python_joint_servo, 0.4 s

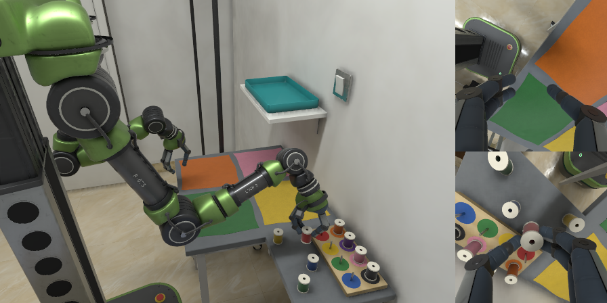R joints 3 16 97 -32 -87 -130, 588 -301 106, 0 0 -100, -53 85 0, 23, tips 0 -21 145, 12 20 146, -12 18 147. L joints -17 -27 144 -23 -84 -147, 328 191 132, 0 0 -100, 94 34 0, 46, tips 0 32 146, 12 -31 147, -12 -31 147. Torso joints 620. Base. Camera 106 -830 777, 34 80 -50, 91 -41 -3
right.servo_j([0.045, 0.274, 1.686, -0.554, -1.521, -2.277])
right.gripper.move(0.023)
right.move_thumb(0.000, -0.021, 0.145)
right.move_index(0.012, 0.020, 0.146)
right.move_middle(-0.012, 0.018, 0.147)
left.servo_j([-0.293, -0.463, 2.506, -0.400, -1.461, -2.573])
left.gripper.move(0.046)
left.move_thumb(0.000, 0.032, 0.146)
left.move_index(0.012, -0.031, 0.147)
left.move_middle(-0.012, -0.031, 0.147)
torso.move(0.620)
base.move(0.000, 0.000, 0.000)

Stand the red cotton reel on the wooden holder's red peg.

right.servo_j([-0.004, 0.480, 1.418, -0.576, -1.495, -2.206])
right.gripper.move(0.008)
right.move_thumb(0.000, -0.013, 0.143)
right.move_index(0.012, 0.013, 0.145)
right.move_middle(-0.012, 0.011, 0.144)
left.gripper.move(0.047)
left.move_thumb(0.000, 0.033, 0.146)
left.move_index(0.012, -0.031, 0.146)
left.move_middle(-0.012, -0.031, 0.146)
